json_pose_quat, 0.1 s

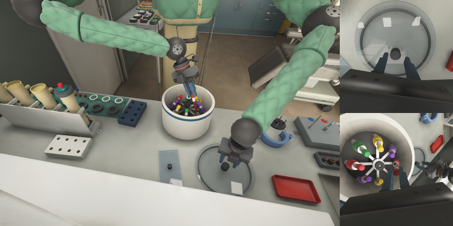R 593 -43 976, 33 36 -87, 56 67 49, 15. L 861 72 824, 0 1 -100, 50 86 1, 44. Base. Camera 1141 -199 1429, -69 7 -72, 9 100 1
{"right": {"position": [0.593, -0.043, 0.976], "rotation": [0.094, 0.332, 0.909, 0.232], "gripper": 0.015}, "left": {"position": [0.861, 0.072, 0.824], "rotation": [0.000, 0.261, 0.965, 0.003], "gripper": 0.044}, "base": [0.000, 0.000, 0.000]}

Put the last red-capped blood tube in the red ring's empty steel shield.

{"right": {"position": [0.591, -0.045, 0.971], "gripper": 0.000}}
